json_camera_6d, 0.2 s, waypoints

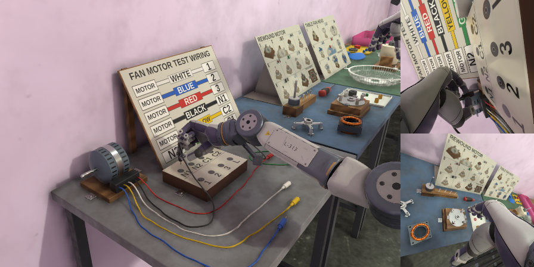R 596 -265 1131, 0 90 43, -30 -41 86, 96, tips 15 -12 123, 21 106 124, 4 106 125, -13 107 122, -28 104 102. L -60 59 907, -84 54 -1, 29 43 -86, 1, tips 18 -34 106, 19 -56 108, 7 -44 66, -10 -42 59, -21 -41 54. Camera 1326, 0 -90 -43
{"right": {"position": [0.596, -0.265, 1.131], "rotation": [-0.953, 0.133, -0.271, -0.302, -0.412, 0.860], "gripper": 0.096, "thumb": [0.015, -0.012, 0.123], "index": [0.021, 0.106, 0.124], "middle": [0.004, 0.106, 0.125], "ring": [-0.013, 0.107, 0.122], "little": [-0.028, 0.104, 0.102]}, "left": {"position": [-0.060, 0.059, 0.907], "rotation": [0.458, 0.725, 0.514, 0.289, 0.426, -0.857], "gripper": 0.001, "thumb": [0.018, -0.034, 0.106], "index": [0.019, -0.056, 0.108], "middle": [0.007, -0.044, 0.066], "ring": [-0.010, -0.042, 0.059], "little": [-0.021, -0.041, 0.054]}}

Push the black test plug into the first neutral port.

{"right": {"position": [0.596, -0.264, 1.130], "rotation": [-0.953, 0.133, -0.273, -0.304, -0.412, 0.859], "gripper": 0.096, "thumb": [0.015, -0.012, 0.123], "index": [0.021, 0.106, 0.124], "middle": [0.004, 0.106, 0.125], "ring": [-0.013, 0.107, 0.122], "little": [-0.028, 0.104, 0.102]}, "left": {"position": [-0.060, 0.063, 0.908], "rotation": [0.450, 0.746, 0.490, 0.289, 0.398, -0.871], "gripper": 0.000, "thumb": [0.018, -0.037, 0.105], "index": [0.019, -0.053, 0.106], "middle": [0.006, -0.044, 0.066], "ring": [-0.010, -0.042, 0.059], "little": [-0.021, -0.041, 0.054]}}
